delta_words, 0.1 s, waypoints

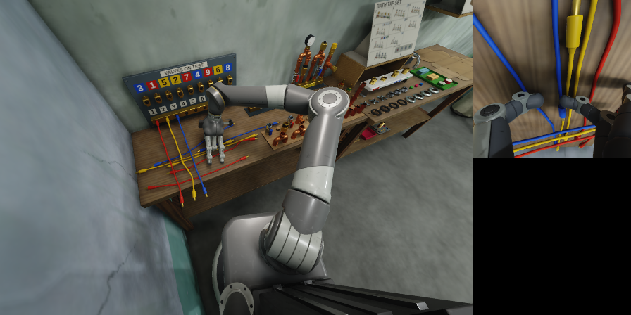R -145 683 539, -26 95 -15, 36 -5 -93, 27, tips 0 -27 158, 30 125 157, 0 23 159, -30 124 157. Base. Camera 691, 0 83 56, 100 0 0

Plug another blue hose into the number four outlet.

R left 9 down 6 near 5 tipaway 0 open 4t500500499i500500500m500505503r500500500 B500500500
